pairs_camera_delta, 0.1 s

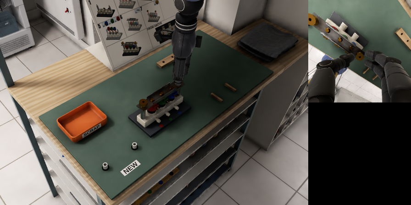R 81 -89 986, -3 66 75, 19 -73 65, 28, tips 0 -26 177, 15 24 178, -15 25 178. Base. Camera 785, 4 -69 -72

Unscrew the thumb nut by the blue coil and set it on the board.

position x=-1 y=+1 z=-2 rotation rx=-1.0 ry=+17.7 rz=+18.3 grip=+1 thumb thumb_x=+0 thumb_y=+0 thumb_z=+0 index index_x=+0 index_y=+0 index_z=+0 middle middle_x=+0 middle_y=+1 middle_z=+0 | base forward=+0 left=+0 turn_left=+0.0
